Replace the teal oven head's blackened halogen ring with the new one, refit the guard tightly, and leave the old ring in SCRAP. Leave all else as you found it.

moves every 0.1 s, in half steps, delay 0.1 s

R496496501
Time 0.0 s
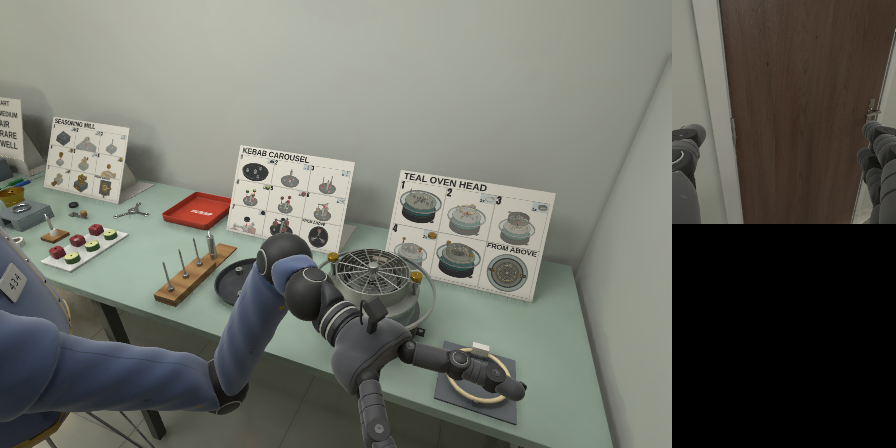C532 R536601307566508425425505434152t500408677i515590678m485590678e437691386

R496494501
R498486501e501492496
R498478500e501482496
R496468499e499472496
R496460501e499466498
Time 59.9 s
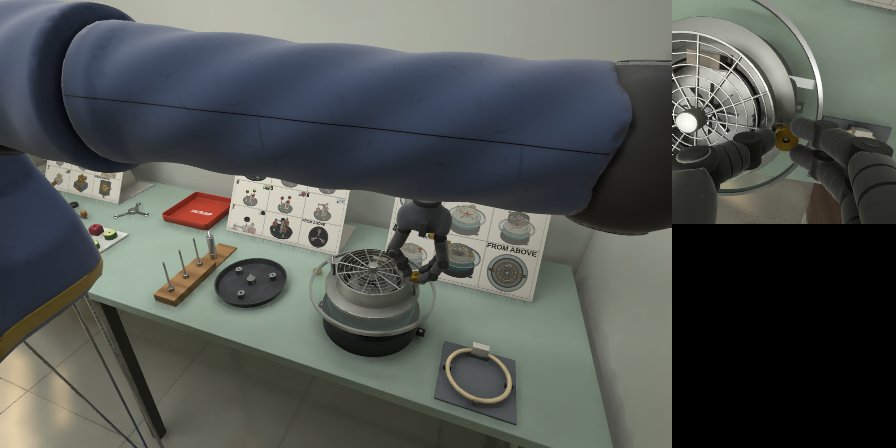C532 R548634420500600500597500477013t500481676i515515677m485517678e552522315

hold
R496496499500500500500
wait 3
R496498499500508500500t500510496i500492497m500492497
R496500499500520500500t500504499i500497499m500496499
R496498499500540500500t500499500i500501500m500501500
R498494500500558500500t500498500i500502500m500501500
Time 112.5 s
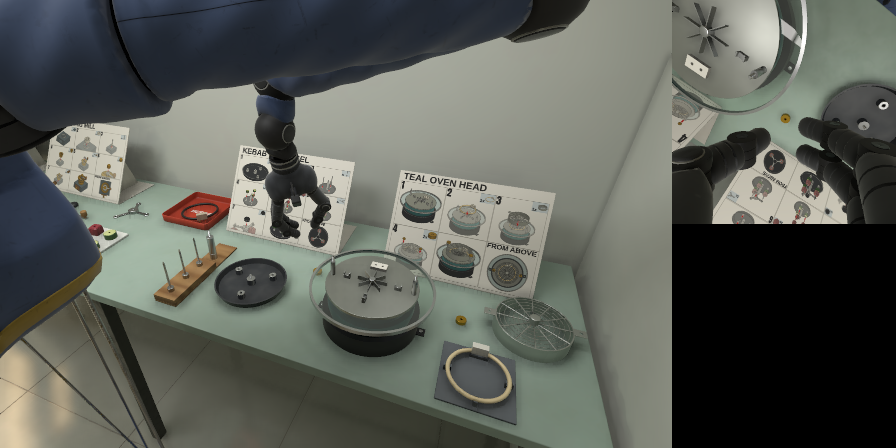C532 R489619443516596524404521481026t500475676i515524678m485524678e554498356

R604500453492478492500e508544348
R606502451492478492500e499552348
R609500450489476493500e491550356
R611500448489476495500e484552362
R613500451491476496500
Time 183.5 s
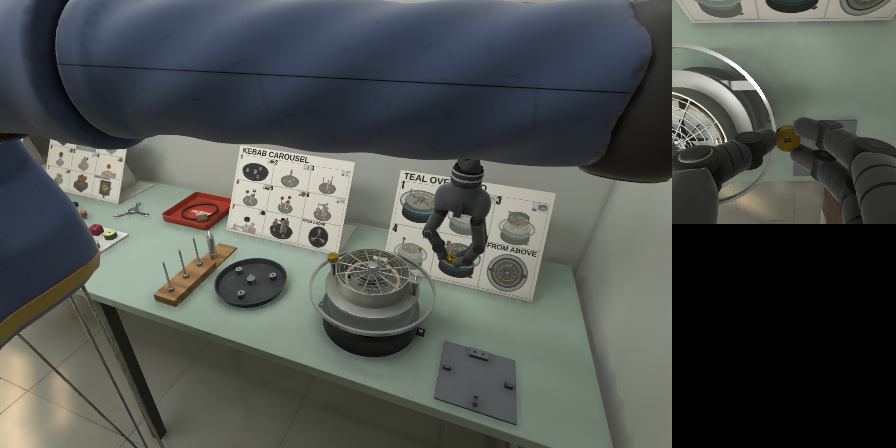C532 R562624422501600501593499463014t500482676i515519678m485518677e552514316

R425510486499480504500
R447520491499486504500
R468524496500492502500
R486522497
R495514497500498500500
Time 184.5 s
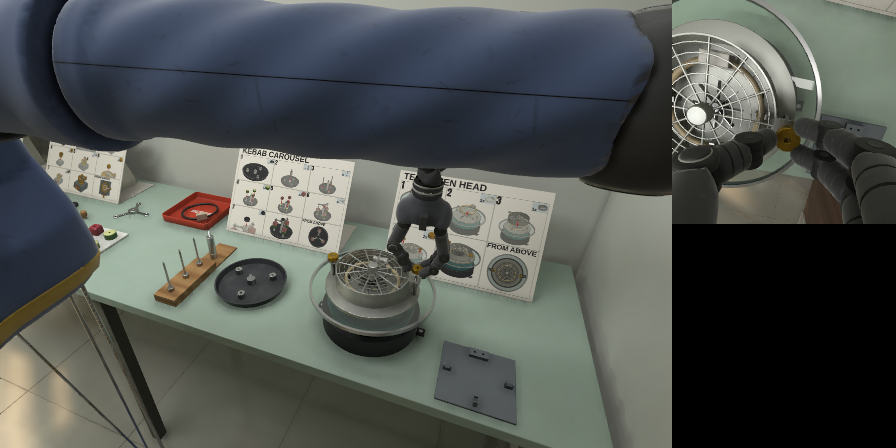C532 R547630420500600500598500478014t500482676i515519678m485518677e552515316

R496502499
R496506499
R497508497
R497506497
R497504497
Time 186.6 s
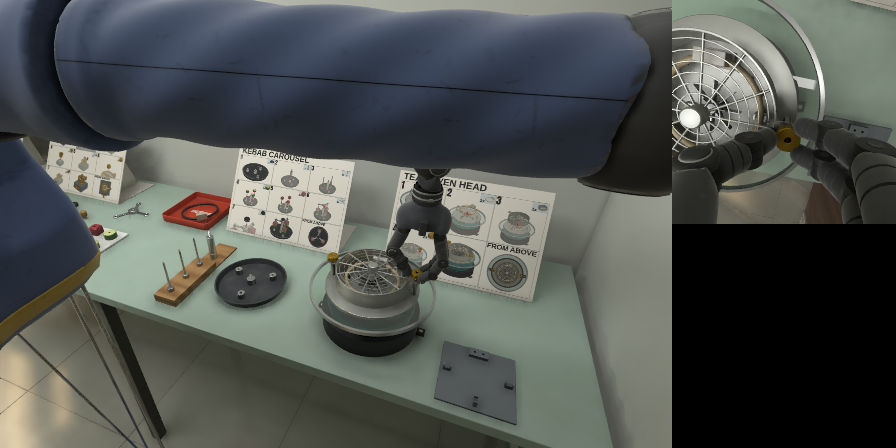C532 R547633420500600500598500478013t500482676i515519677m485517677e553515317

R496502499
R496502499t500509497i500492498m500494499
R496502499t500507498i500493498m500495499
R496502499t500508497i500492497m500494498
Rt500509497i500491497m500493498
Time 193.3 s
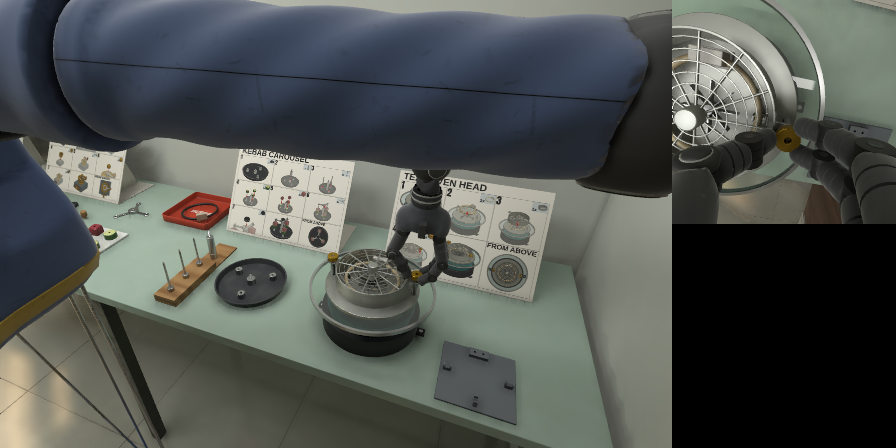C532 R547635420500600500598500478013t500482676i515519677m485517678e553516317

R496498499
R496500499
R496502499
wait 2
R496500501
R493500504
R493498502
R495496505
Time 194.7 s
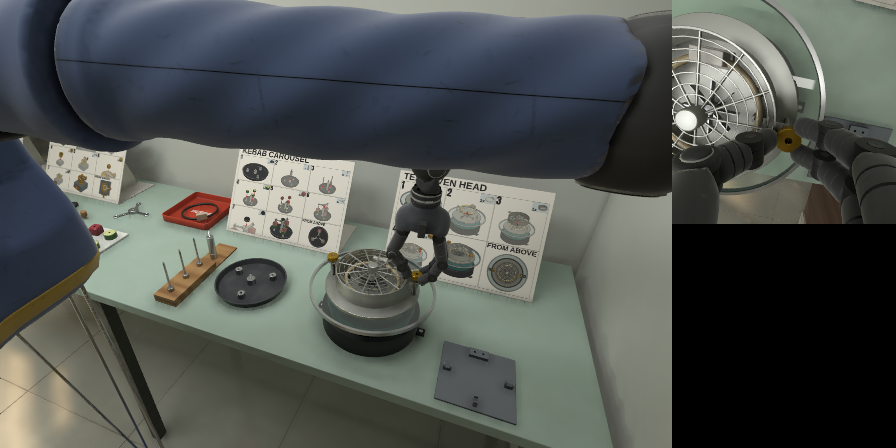C532 R547635420500600500598500478013t500482676i515519677m485518678e553516317

R500500502
R499498504
R498498501
R498500500
hold
R498502500
hold
R498500501
R500498500
hold
R499500498
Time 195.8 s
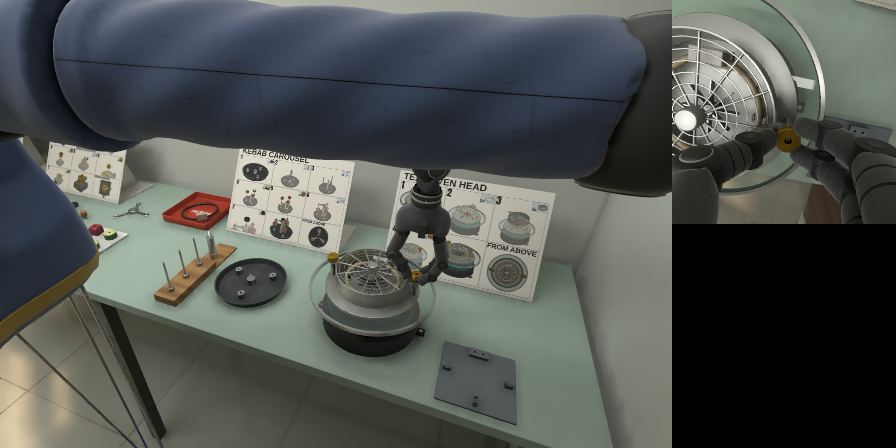C532 R548635420500600500598500478013t500481677i515518677m485517678e553516317

R499502498
hold
R498502500
R502500500
R500498500
R499500498t500511496i500493498
hold
R497502497
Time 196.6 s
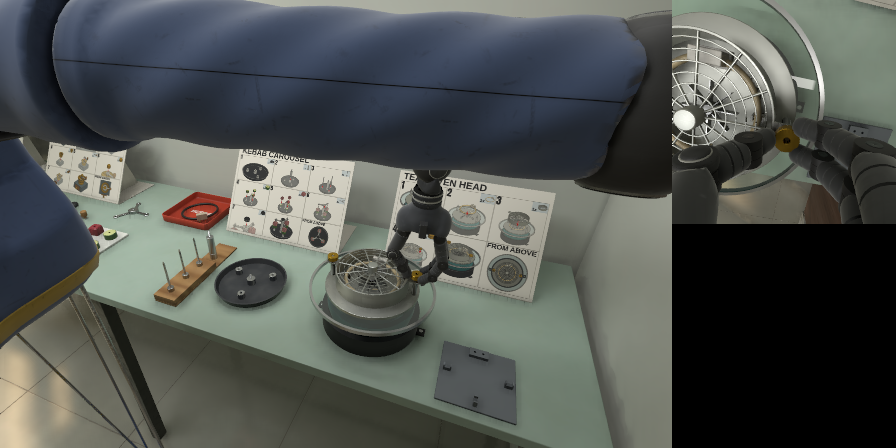C532 R548635420500600500598500478013t500481677i515518677m485516678e553516317

hold
R498504500
R500502498
R499498498
R499500498
R499502498
R497502497
hold
R499502498
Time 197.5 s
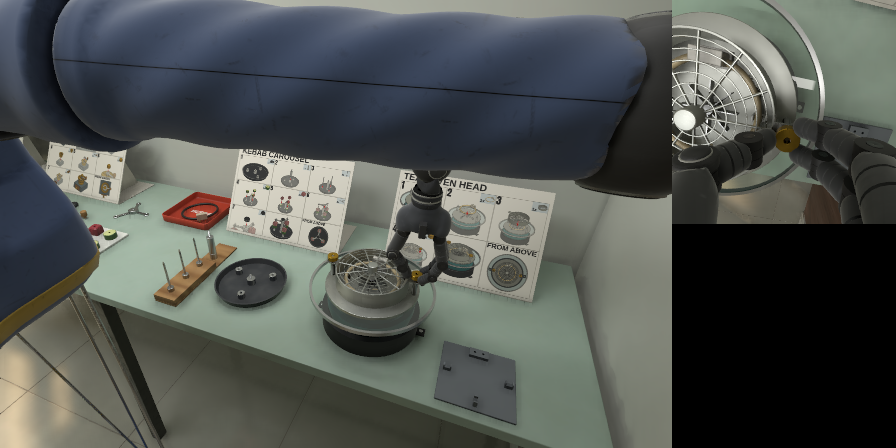C532 R548635420500600500598500478013t500481677i515518677m485516678e553516317

R501500496
R501498494
hold
R499496494
R497498495
R497500497
R497502497
hold
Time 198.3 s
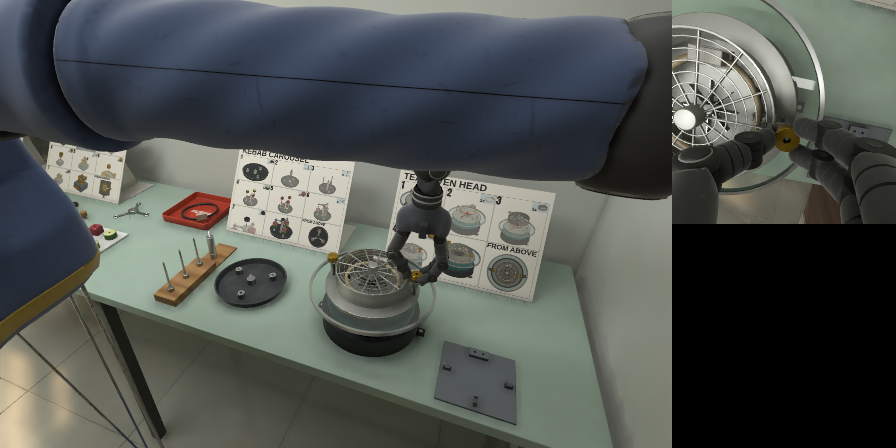C532 R548635420500600500598500478013t500481677i515518677m485516678e552516316

R497502497
R497502495
R498500491
R496500491
R496498491
R494496492
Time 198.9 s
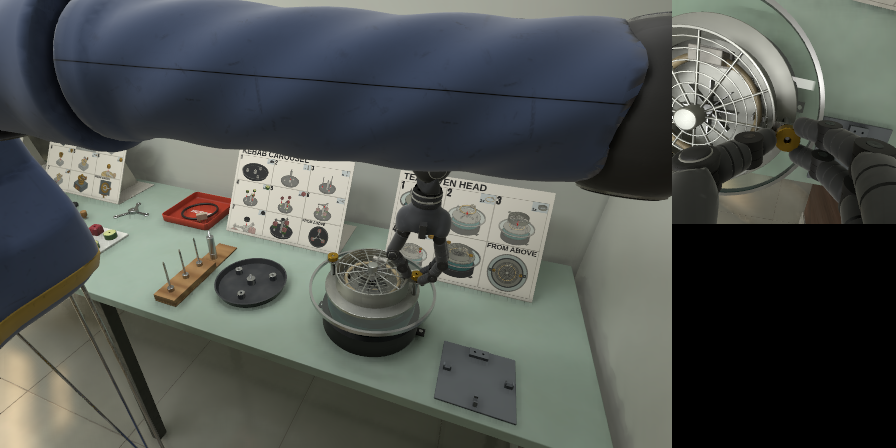C532 R547635419500600500598500478013t500482677i515519677m485516678e552516316

R495498495
R497502497
hold
R497504497
hold
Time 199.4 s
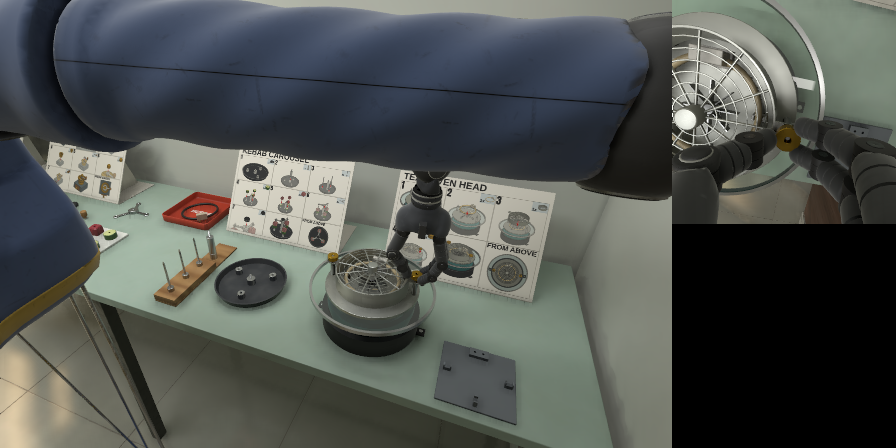C532 R547635420500600500598500478013t500482676i515519677m485517678e552516316

R495502495
R495500495
R497500497
R497502497
R497504497
hold
R495504497
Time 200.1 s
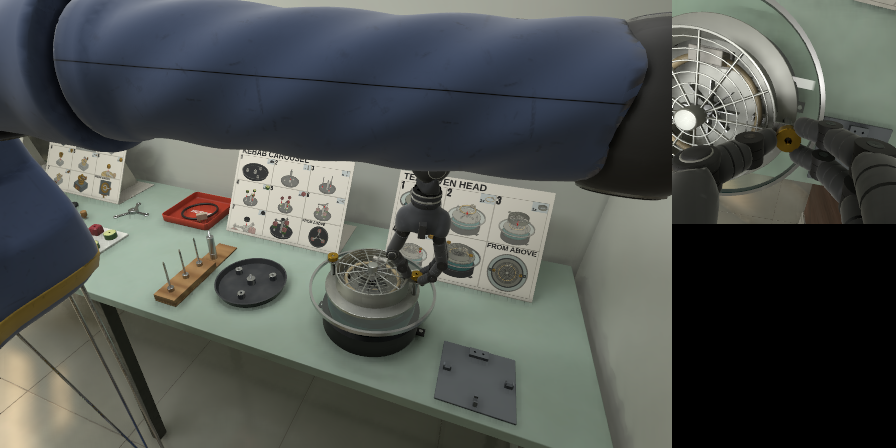C532 R547635420500600500598500478013t500482676i515519677m485517678e553516317

R493502496
R495500497
R497500497
R497502497
hold
R497504497
hold
R494500499
R495500497
hold
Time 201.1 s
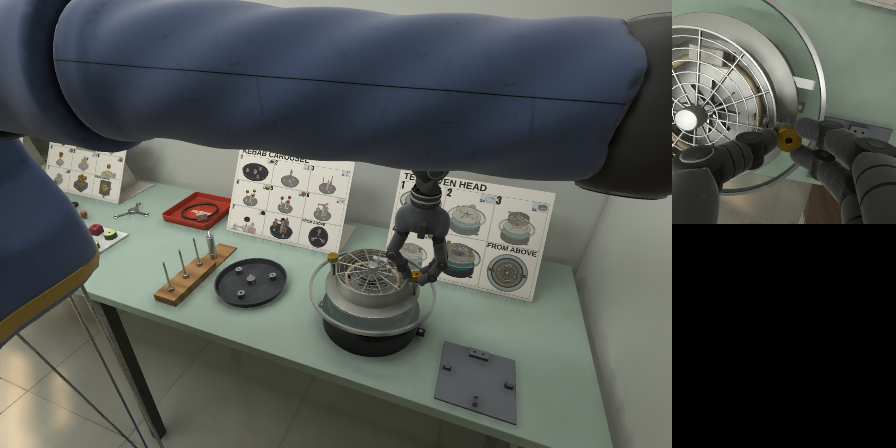C532 R547635420500600500598500478013t500483676i515520678m485518678e553516317

R497502497
hold
R497504497
R497502497
R494500501
hold
R496500499
R498502500
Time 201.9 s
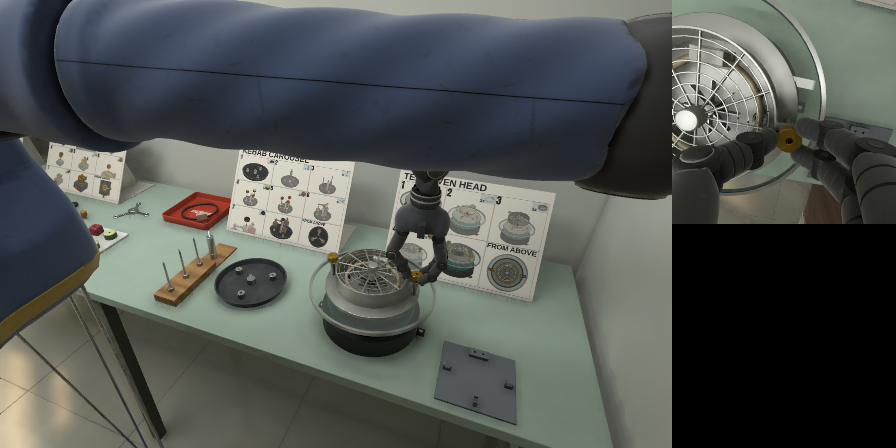C532 R547635420500600500598500478013t500483676i515520678m485518678e553516317

hold
hold
R496500501
R495498503
R493500504
R494498507
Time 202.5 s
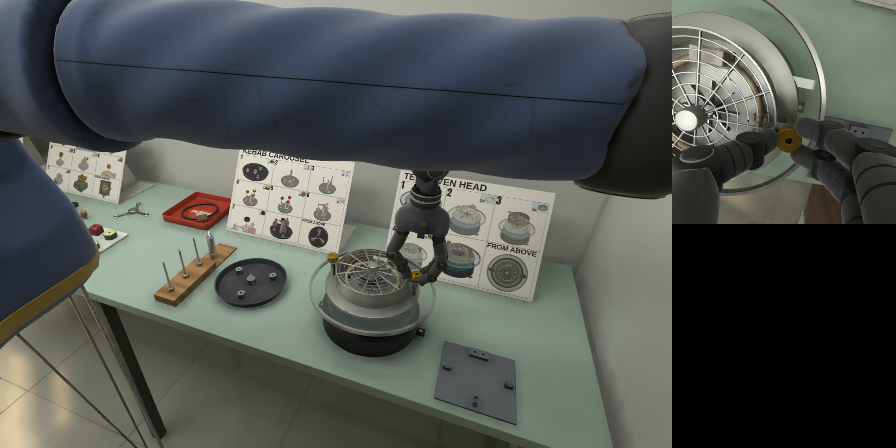C532 R547635420500600500598500478013t500483676i515520678m485518678e553516318

R497496503t500508497i500490497
R498498500
hold
R498500500
hold
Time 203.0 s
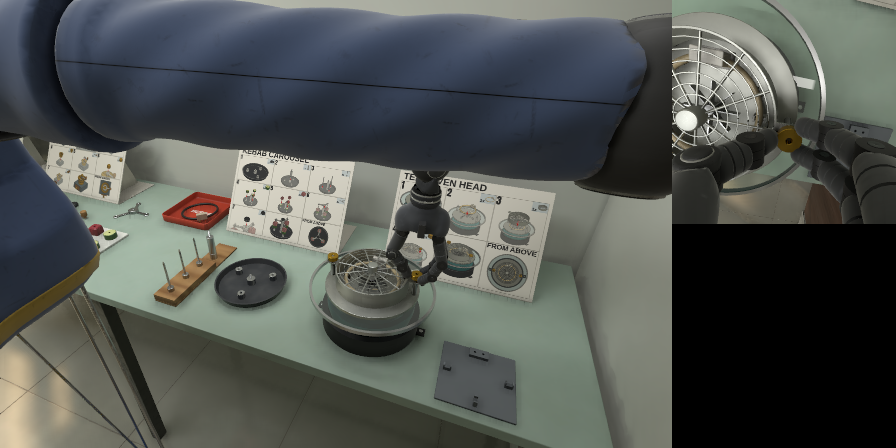C532 R547635420500600500598500478013t500483676i515520678m485518678e553516317

R498502501
R497500503
R497498505
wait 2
R499498504500516500500
R503498505502534500500
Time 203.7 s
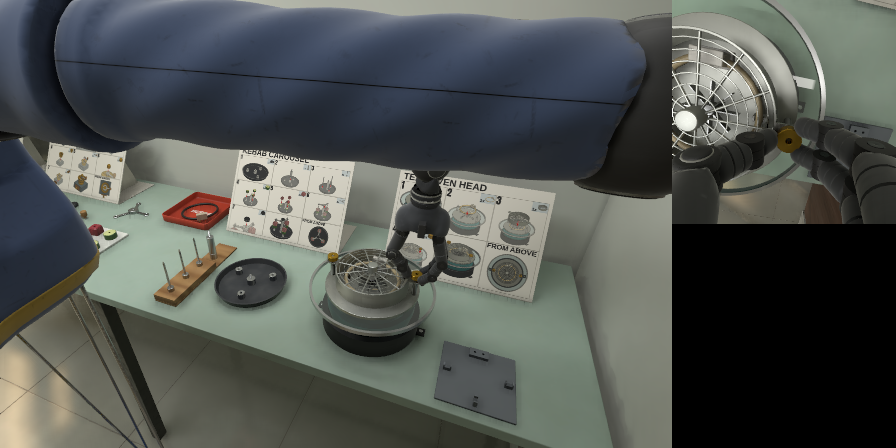C532 R547635420500600499596500474013t500483676i515519677m485518678e553516318

R503496505502552500500
R501494504500568500500
R501494504500584498500
R501494504500594498500
R501494504500596498500
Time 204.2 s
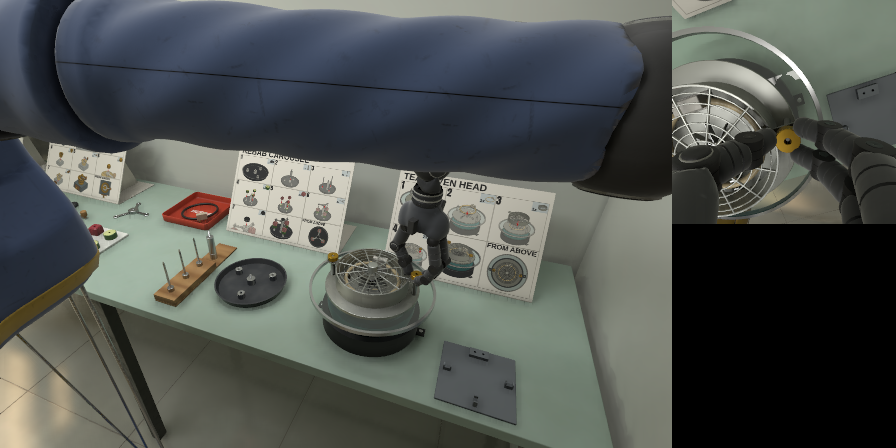C532 R548635420500600500560500420013t500482677i515518677m485518678e553517318

R501494502500596500500
R501494502500598500500
R500494500500598498500
R500494500500598498500
R500494500500598498500
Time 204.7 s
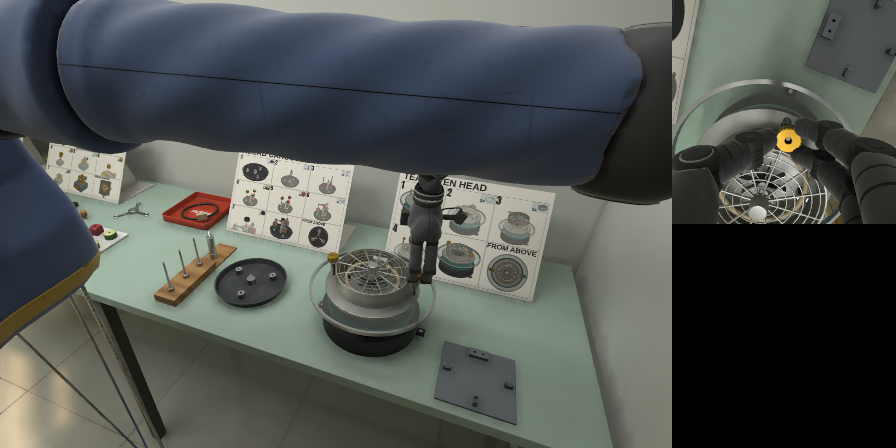C532 R548635421500600500476500403013t500482676i515519678m485518678e553518317

R498494500500598500500
R498494500500596500500
R498496500500594500500
R496494499500594500500
R496494499498596500500
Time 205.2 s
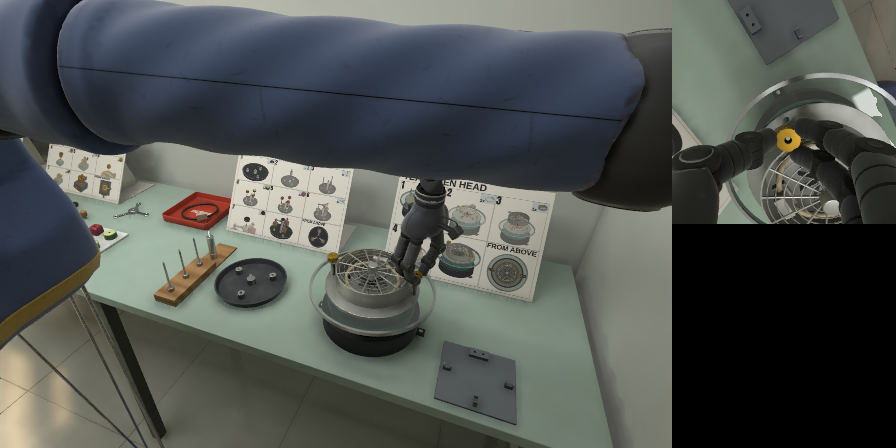C532 R549635420500600501409500458013t500482677i515519678m485517678e552518316

R496496499498598500500
R494494499500596500500
R494494499500596500500
R494494501500596500500
R494494501500596500500
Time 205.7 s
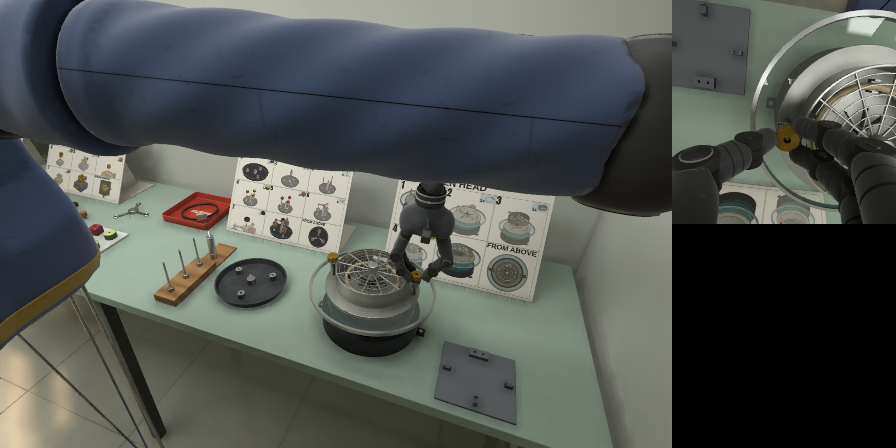C532 R549635420500600500407500537013t500481677i515518678m485516678e552519316

R493494502500596500500
R493494502500596500500
R493494502500596500500
R493494502500594500500
R493494502500594500500
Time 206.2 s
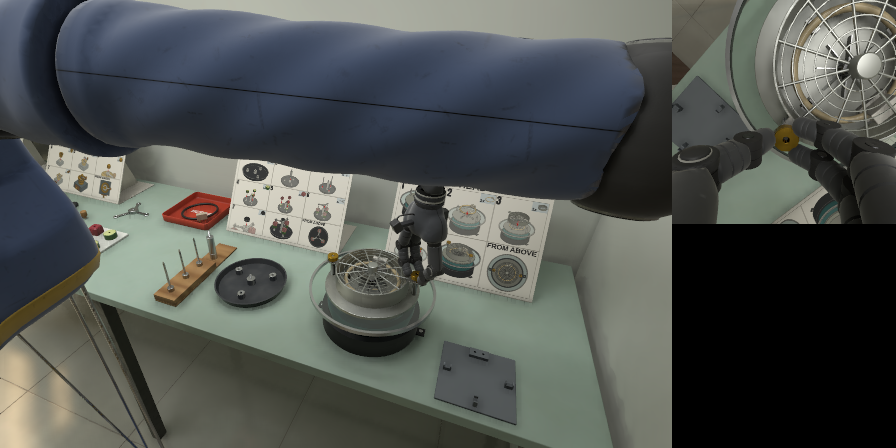C532 R549635419500600500479500598013t500480677i515517677m485516678e552519316

R493494504500596500500
R493494504500596500500
R495494505500596500500t500512495i500494497m500496498
R495494505500596498500
R494494507500592498500
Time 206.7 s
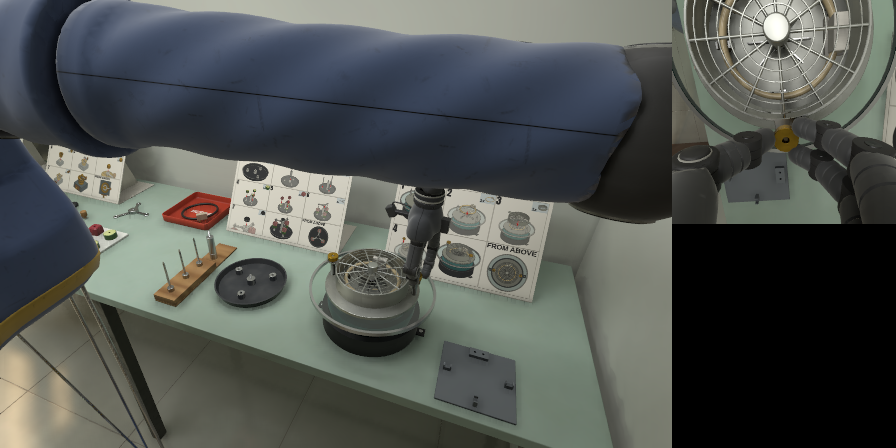C532 R548635419500600500563500578013t500480677i515517677m485515678e552520316

R495494505502580500500
R497494505502560500500
R497494505500534498500
R497494505500512498500
hold
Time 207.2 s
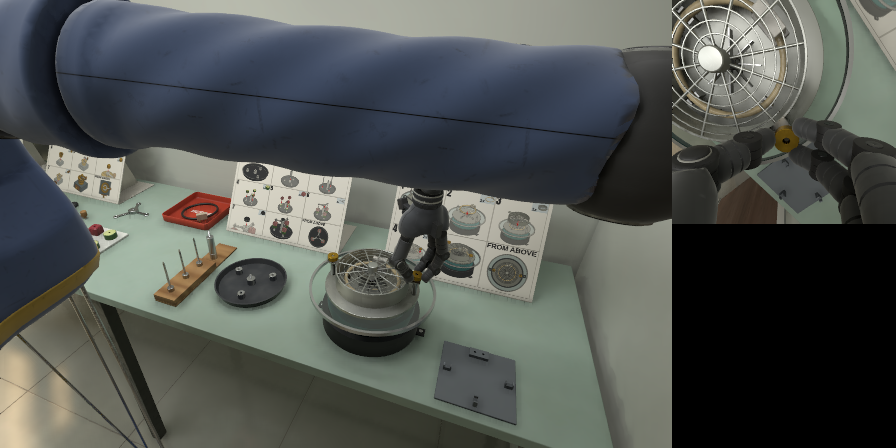C532 R548635419500600500591500541014t500480677i515517677m485516678e552520316

hold
R498496500500500500500
hold
hold
hold
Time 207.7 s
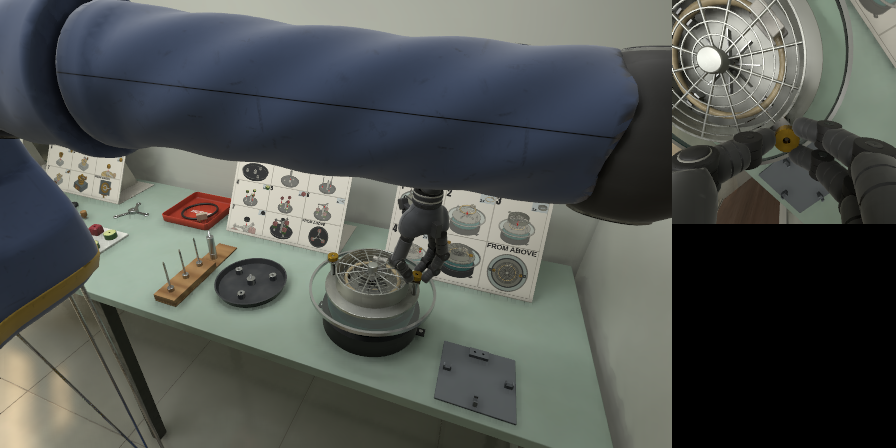C532 R548635419500600499591500541013t500481677i515518677m485516677e552520316

R496496499500500500500
hold
R498496500
hold
R496496499500500500500
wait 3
R498494501502488499500t500509497i500494499m500496499
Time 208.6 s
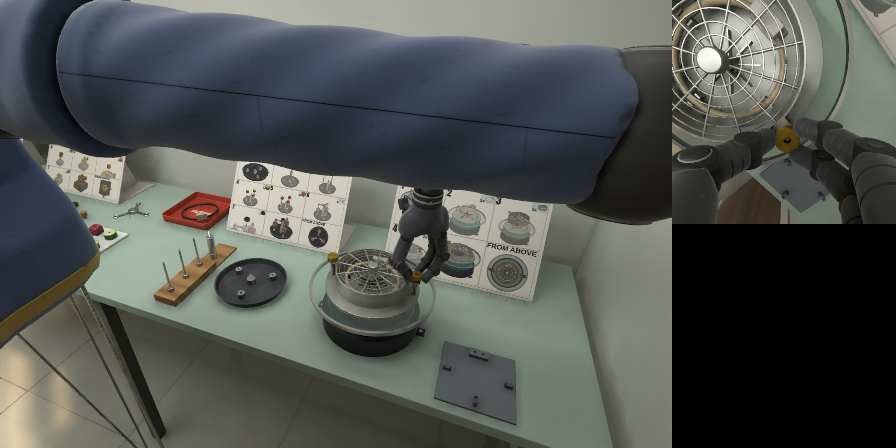C532 R548635419500600499592501540013t500481676i515518677m485517678e552520316

R499492506504478501500t500503499i500498500m500498500
R499490506502460500500t500499500i500501500m500501500
R499490504502442500500t500498500i500502500m500502500
R497490503502422500500t500498499i500504499m500504499
R498490500500408498500t500498499i500504500m500504500
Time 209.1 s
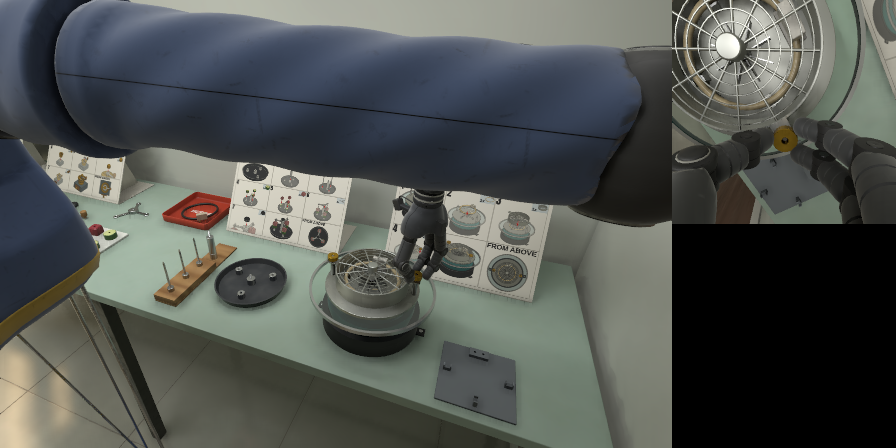C532 R548634420499600501572500570019t500477677i515519677m485518678e552520315

R499492498500402498500i500502500m500503500
R499494498500402500500
R500496498500404500500
R500498498502404500500
R498498500502404500500m500501500
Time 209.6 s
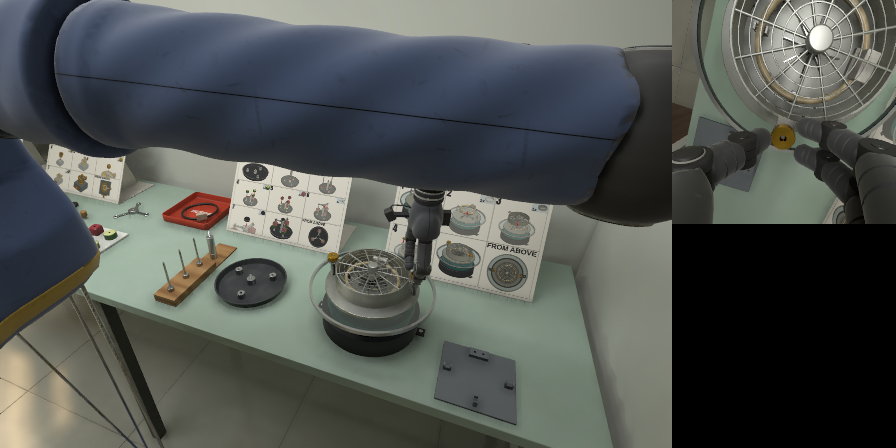C532 R548633420500600501490499600023t500476676i515522677m485522678e552520315

R498496500500404498500t500499500i500501500m500502500
R498496500500402498500
R498496500500402500500
R498496500500402500500i500501501
R498496501502402499500
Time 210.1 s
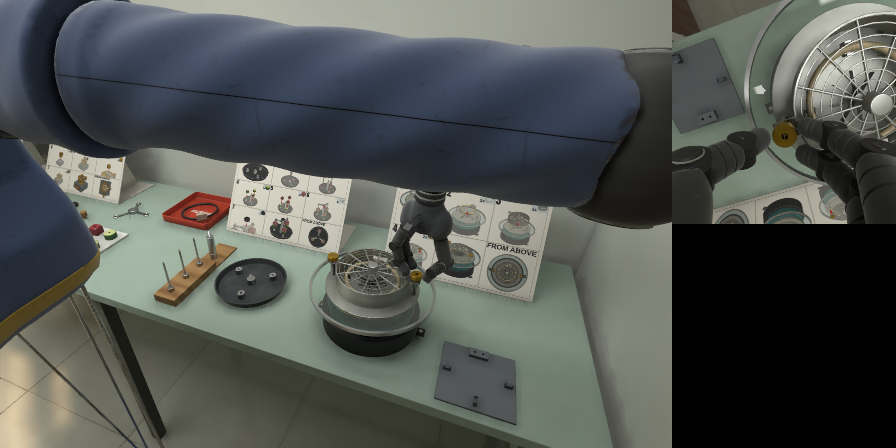C532 R549633420499600500416499554025t500475676i515523677m485523678e552521315

R496496501502402499500
R496496501500402500500
R496498501500402500500
R496498501500402498500
R496496499502402499500
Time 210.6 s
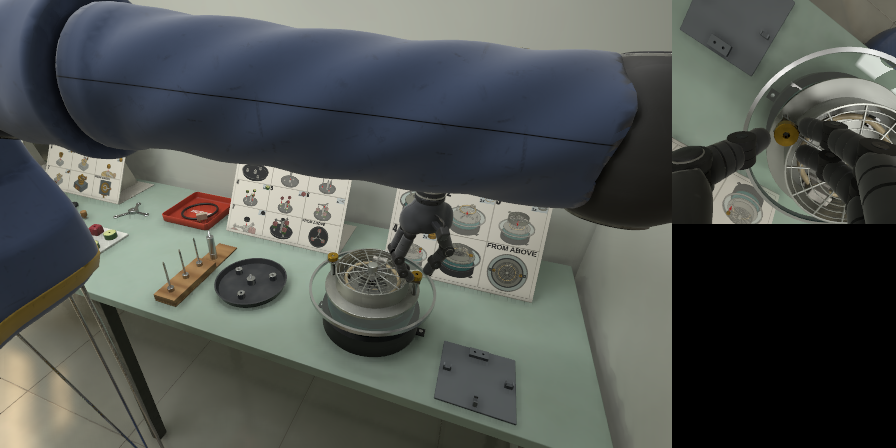C532 R549633420499600501406500466026t500475676i515524678m485523678e552521316

R496496499502402500500
R496496499500402500500
R496496501500402498500
R496498501502402499500
R496498499502402500500
